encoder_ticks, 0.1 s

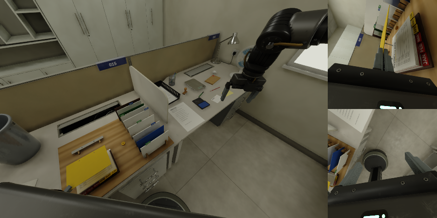R joints 125 28 -126 90 -72 31 147, 568 -285 428, 0 0 -100, 0 -100 0, 110. L joints -50 55 -45 87 79 38 -21, 157 472 131, 97 -25 -7, -9 -9 -99, 1. Torso joints 830. Base. Camera 129 10 776, 69 8 -72, 12 -99 0
3473,2366,612,3075,1229,2396,3724,110,1477,2673,1538,3043,2952,2475,1804,1,830,0,0,2048

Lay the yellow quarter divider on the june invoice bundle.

3471,2366,612,3076,1230,2395,3725,110,1477,2655,1561,3026,2930,2490,1804,0,831,0,0,2048
